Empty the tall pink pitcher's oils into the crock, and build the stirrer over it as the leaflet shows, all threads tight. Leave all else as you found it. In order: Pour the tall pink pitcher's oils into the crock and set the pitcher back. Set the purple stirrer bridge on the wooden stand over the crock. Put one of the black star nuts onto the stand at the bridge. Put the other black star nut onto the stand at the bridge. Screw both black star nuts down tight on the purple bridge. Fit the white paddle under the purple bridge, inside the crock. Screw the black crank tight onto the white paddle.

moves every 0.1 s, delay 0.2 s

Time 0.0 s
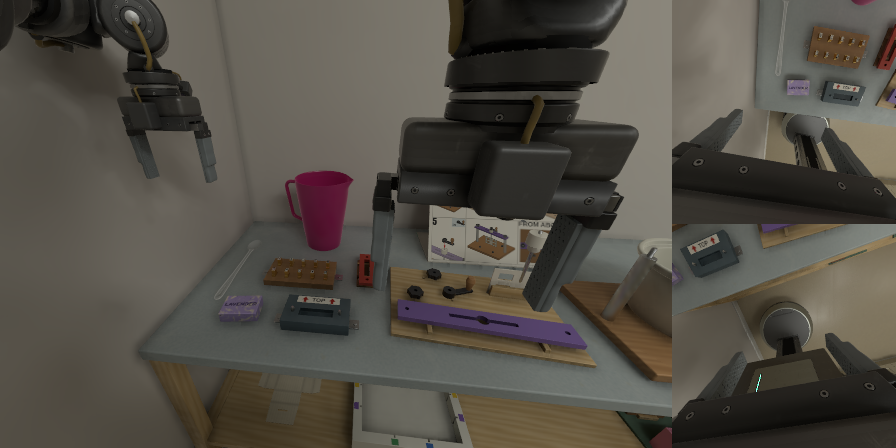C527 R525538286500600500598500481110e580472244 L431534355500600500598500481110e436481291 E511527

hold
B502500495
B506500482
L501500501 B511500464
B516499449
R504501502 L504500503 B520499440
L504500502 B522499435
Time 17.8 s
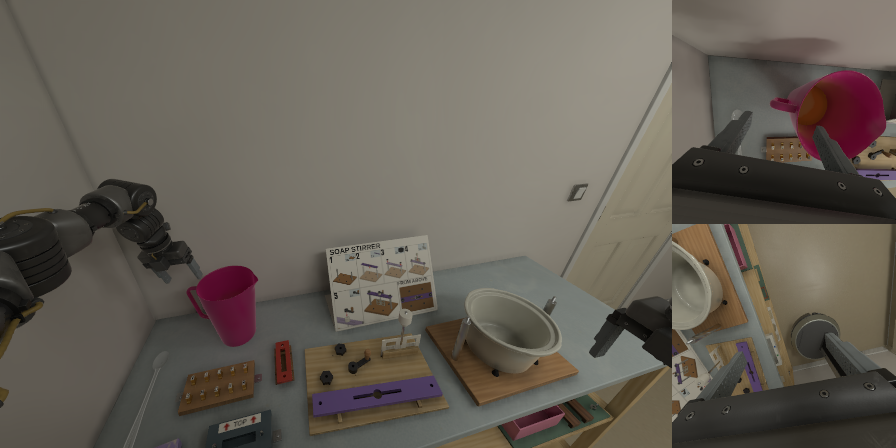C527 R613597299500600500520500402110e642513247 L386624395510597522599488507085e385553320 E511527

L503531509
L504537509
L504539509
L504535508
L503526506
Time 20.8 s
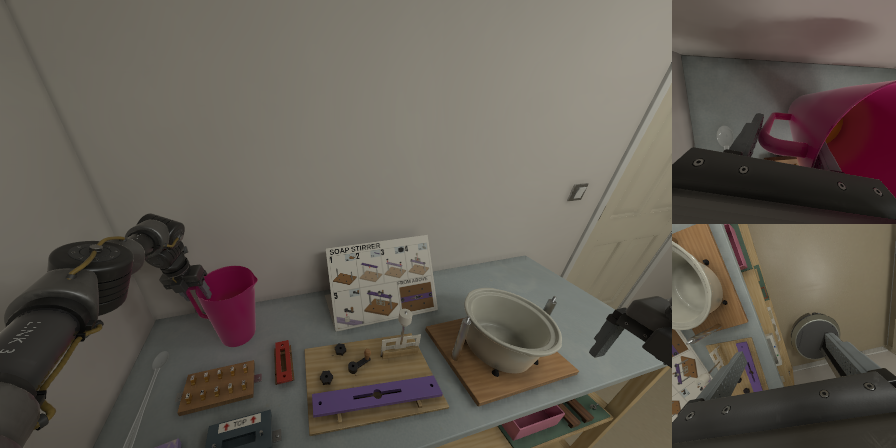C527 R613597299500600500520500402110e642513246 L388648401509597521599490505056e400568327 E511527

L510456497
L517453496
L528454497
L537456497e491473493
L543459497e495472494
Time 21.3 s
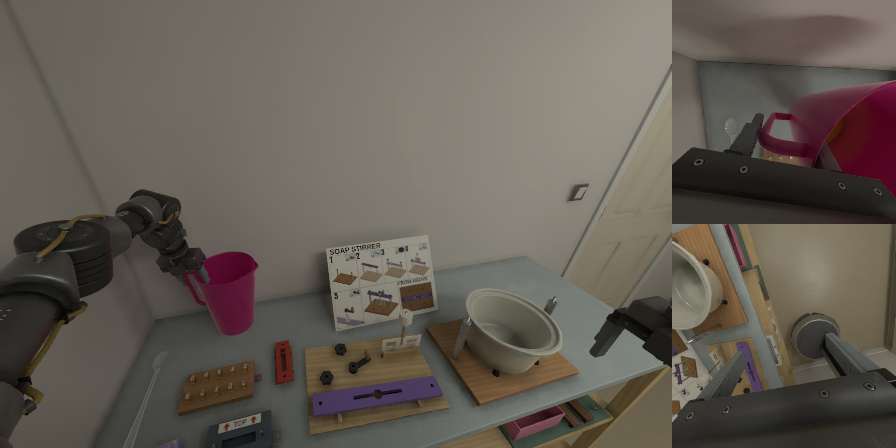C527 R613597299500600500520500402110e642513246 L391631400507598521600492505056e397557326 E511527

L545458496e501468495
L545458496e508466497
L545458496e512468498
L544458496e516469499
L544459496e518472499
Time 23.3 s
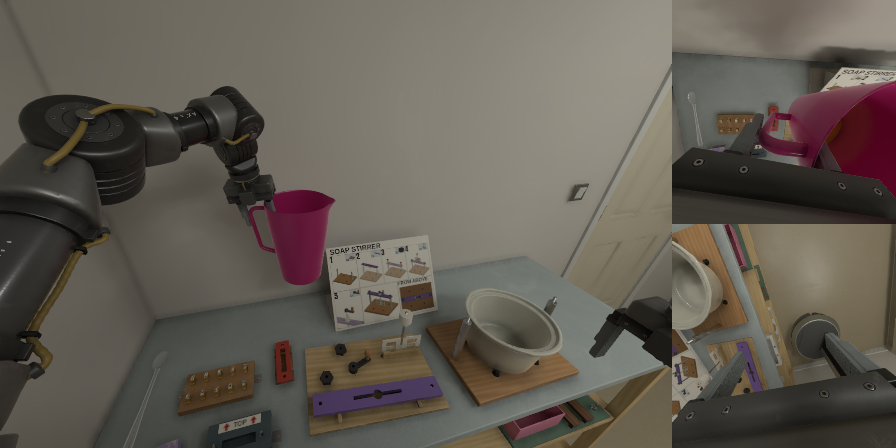C527 R613597299500600500520500402110e642513246 L450578398509597521599490505056e427516323 E511527

L500496499501500496500
hold
L501496498
L501496498500500496500 B500500498
B500500491
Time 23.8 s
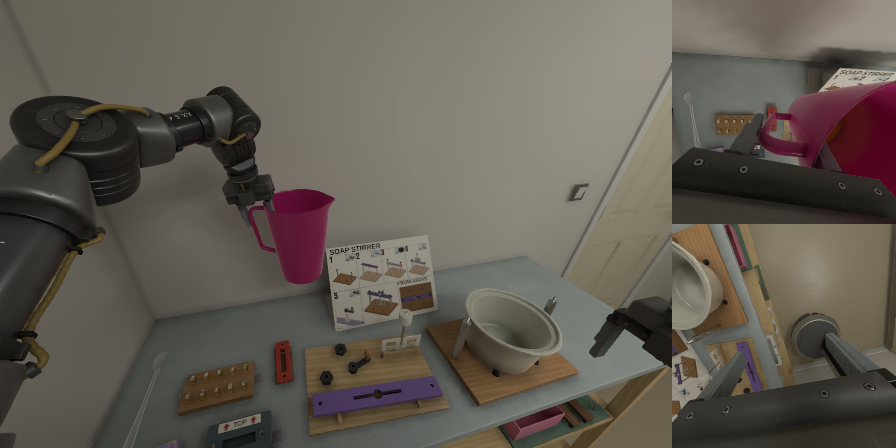C527 R613597299500600500520500402110e642513246 L450578398510597521599488505056e425517323 E511527

B500500480
L504495498 B500500468
R503500497 B500500459
L506495498 B500500450
B500500442
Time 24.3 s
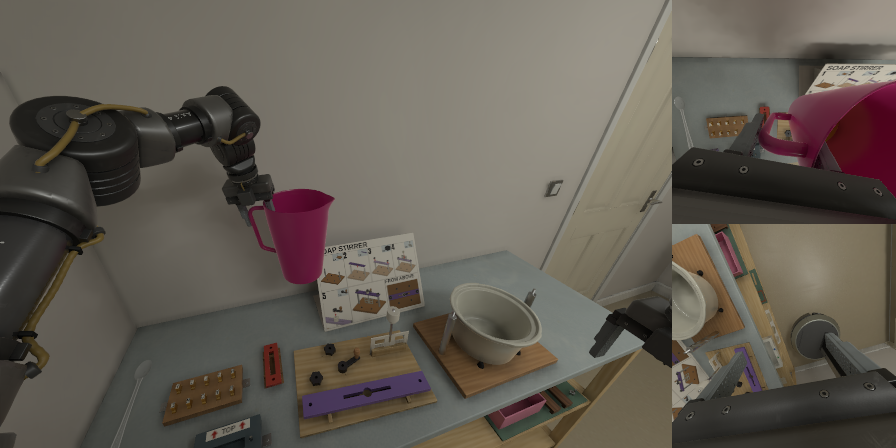C527 R613597299500600500520500402110e642513248 L451578398511597521599488505056e424517322 E511527

B500500436
R500499497 B500500431
B500500426
L502495498 B500500422
B500500421
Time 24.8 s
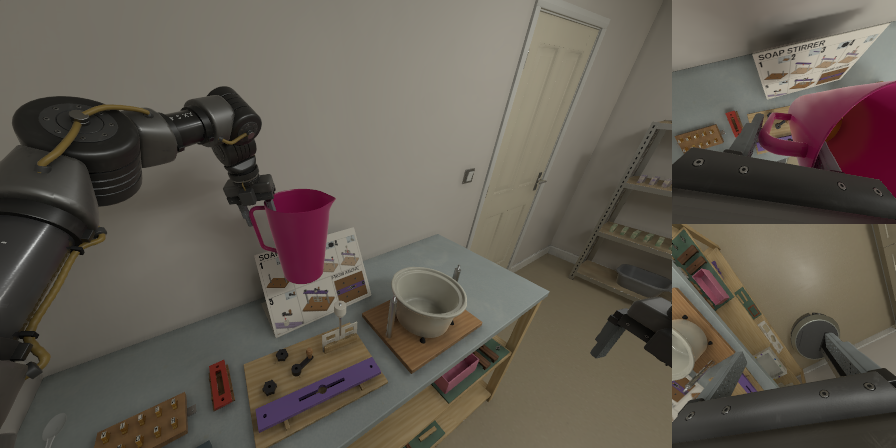C527 R613597299500600500520500402110e641513249 L451578398511597521599488505056e422517321 E511527

L503495498501501497500 B500500421
B500500423
B500500426
L499496497500500496500 B501500430
L498496497 B501500434
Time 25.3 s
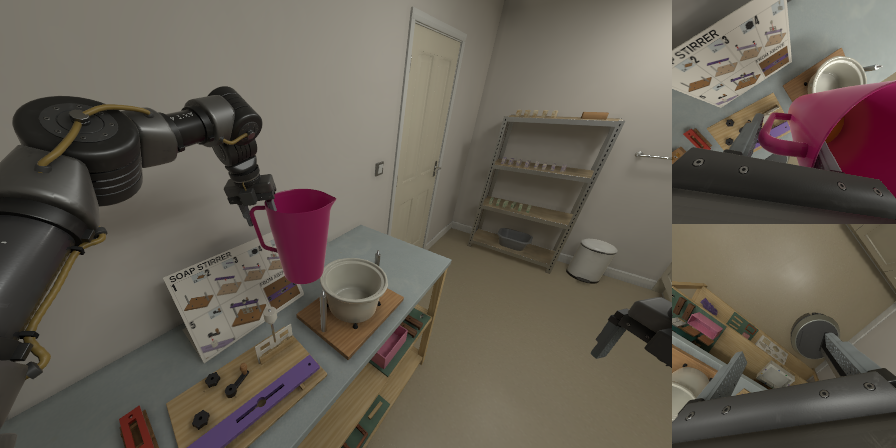C527 R613597299500600500520500402110e640513249 L451578398511597522599488504056e422517321 E511527

B500500441
B500500449
B500500458
L499496498 B500500467
R498499499 L498496498 B500500478
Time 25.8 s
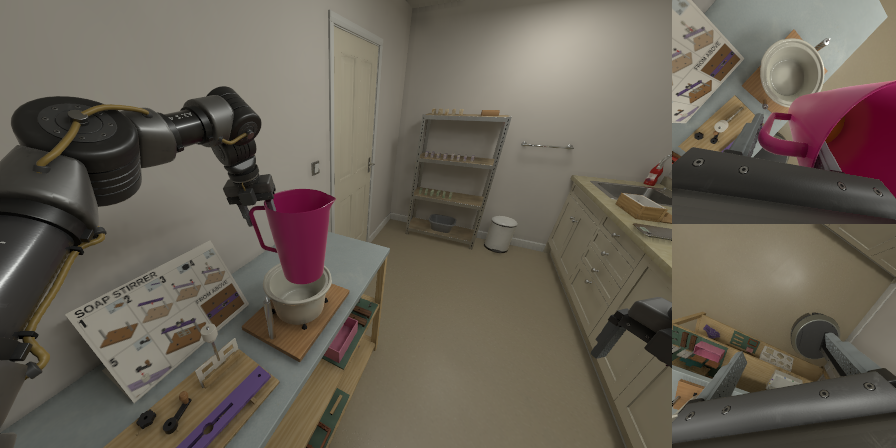C527 R613597299500600500520500402110e641513248 L451578398511597521599488504056e423517322 E511527

B500500488
R497499501 L497496499 B504500497
B514500499
B527500498
B540500496
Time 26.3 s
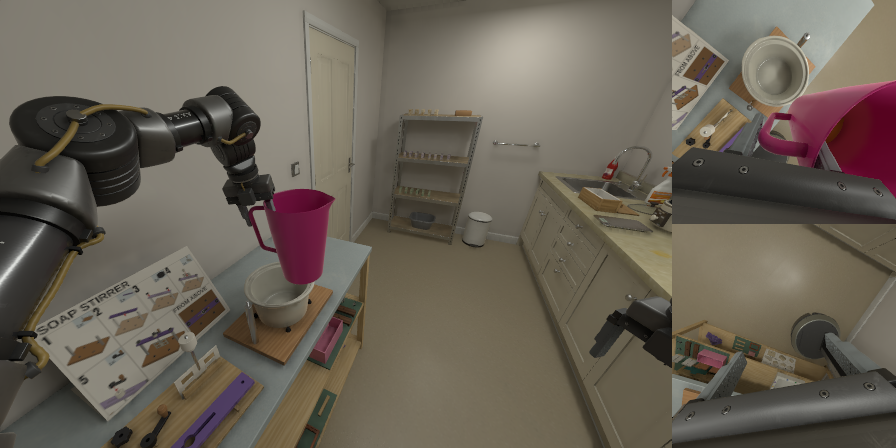C527 R612597299500600500520500402110e642513246 L450577398511597521599488504056e425517324 E511527

L504501506 B549500495
B554500494
B556500494
B554500495
B546500496
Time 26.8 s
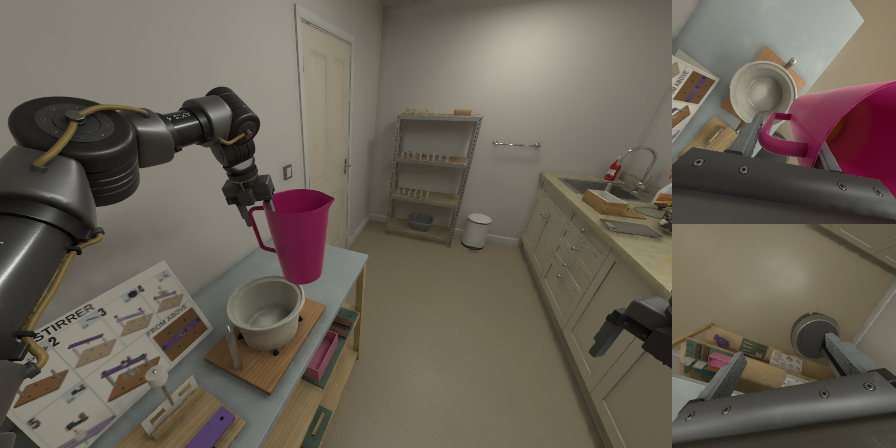C527 R612597299500600500520500402110e641513242 L450578398511597521599488504056e423517319 E511527

B535500497
B522500498
hold
hold
hold
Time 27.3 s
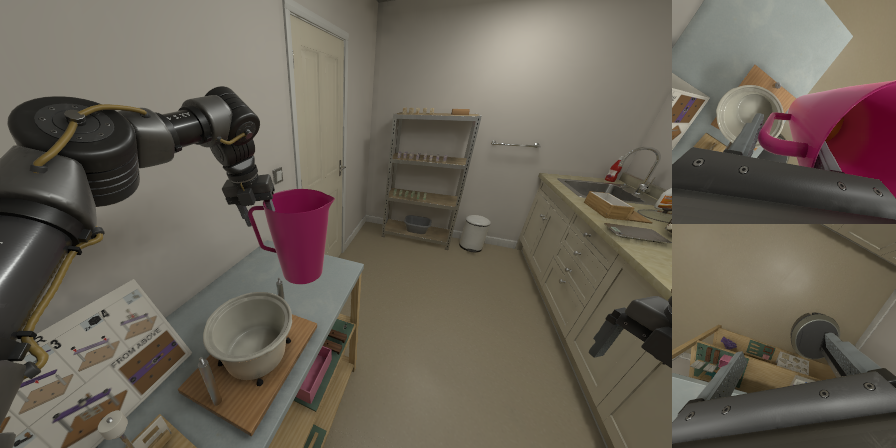C528 R612597299500600499520499402110e641513244 L450579397511597521599488504056e424517321 E511527

hold
hold
R501501503
hold
hold
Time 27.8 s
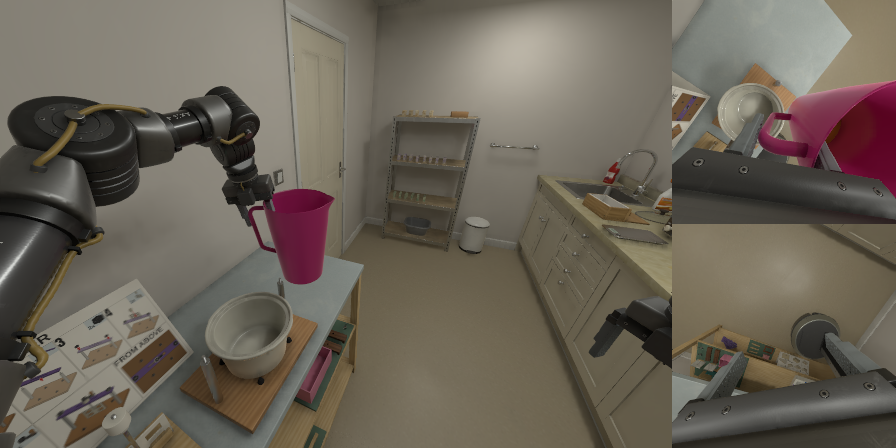C527 R612597299500600500520500402110e642513246 L450578398511597521599488504056e425517324 E511527

hold
hold
hold
L502498499500503497500
L505498499500508498500
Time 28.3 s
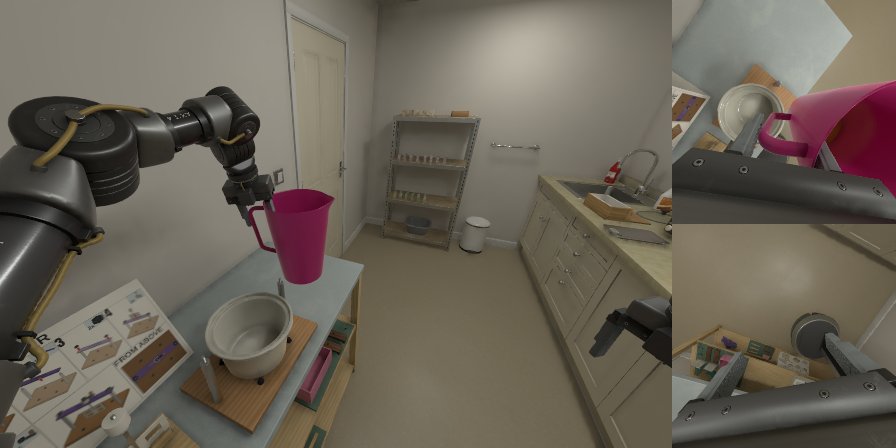C527 R613597299500600500520500402110e642513247 L450578398511597522599488504056e425517324 E511527

L510498498501514500500
L514498497502519501500
L517498497502522502500
L518498497502524502500
L517499498502524502500
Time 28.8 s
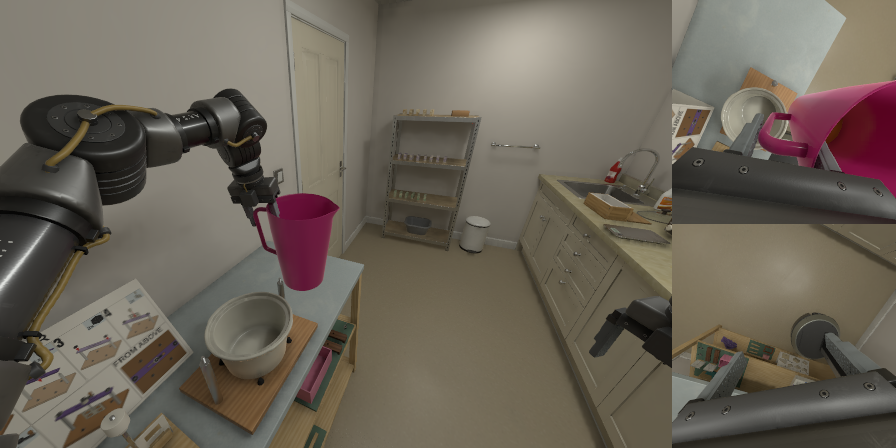C527 R613597299500600500520500402110e642513246 L454579397511597520598492483056e427516323 E511527

L516499499502523501500
L516500498502524501500
L517499497503524501500
L517499496503524502500
L517498496502523501500
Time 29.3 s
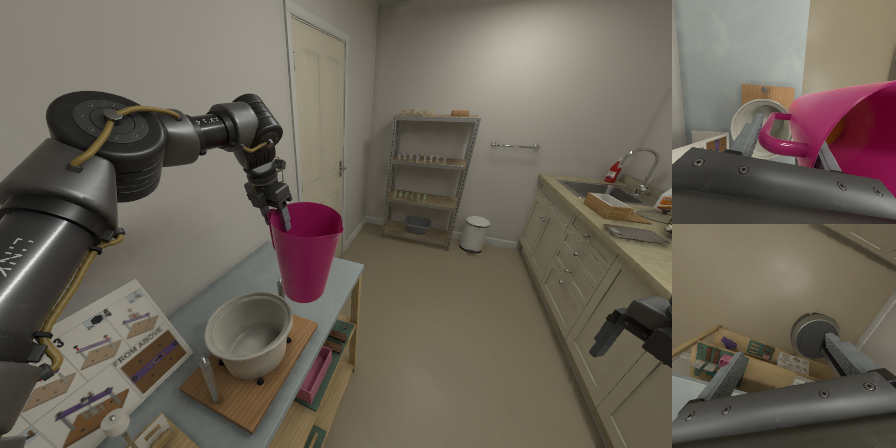C527 R612597299500600500520500402110e642513246 L462580397511598519582502443056e433516323 E511527

L517499497502524501500
L516500498503524501500e507501503
L516501498503524501500e504504503
L516502497502523500500e502504502
L515503496503523500500e499505503
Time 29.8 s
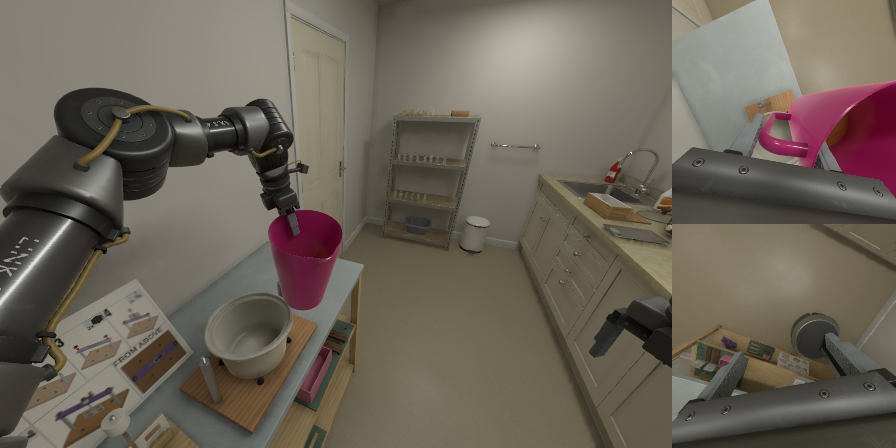C527 R612597299500600500520500402110e642513246 L470582397513597521551511415056e436515323 E511527

L515503496503524500500e498506503
L514504496503524500500
L515504496502524500500
L514506496503524500500
L514506496503524499500
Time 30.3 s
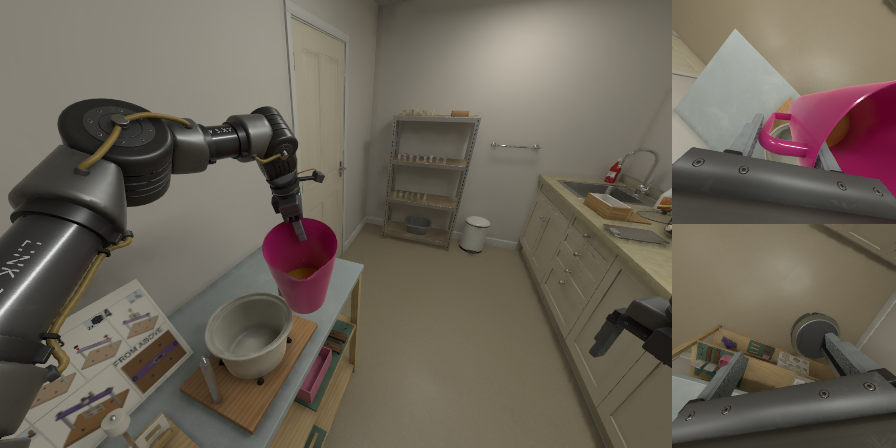C527 R612597299500600500520500402110e642513246 L478585397520595522512520403056e435517325 E511527

L514506496504524498500
L514506496503524499500
L513506496503524499500
L514506496503524498500
L515506496504524498500
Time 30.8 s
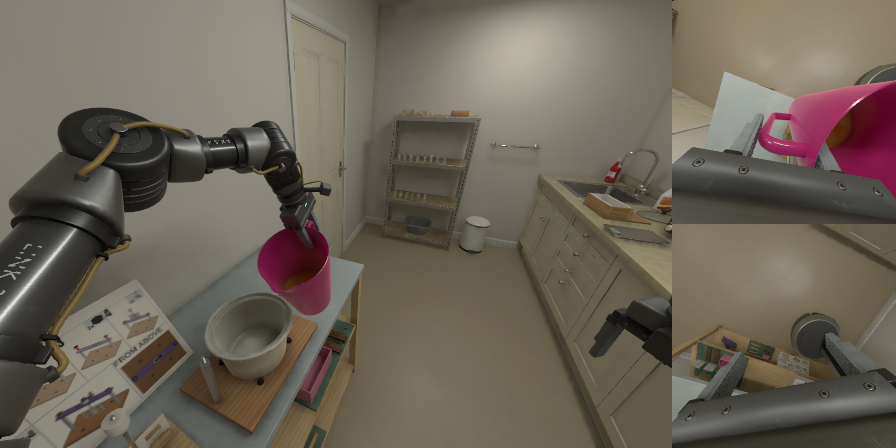C527 R613597299500600500520500402110e642513246 L486590397530593520471529409056e432520326 E511527

L513507496503524498500
L513507495503524498500
L513506496503524497500
L514506496503524497500
L513506495503524497500
